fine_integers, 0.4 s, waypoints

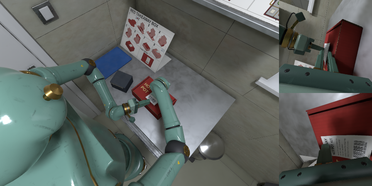R 529 7 940, 38 13 -92, -93 2 -38, 0. L 413 18 947, 91 -37 -17, -18 1 -98, 12. Base. Camera 181 -191 1670, 29 35 -89, 72 -70 -4
52920,707,93999,-19565,19543,-2567,0,41273,1756,94666,-11541,16122,-14155,1201,0,0,0

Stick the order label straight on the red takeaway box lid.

52983,628,93652,-19569,19563,-2554,19,37439,1876,93793,-11771,16318,-14047,1201,8,17,1
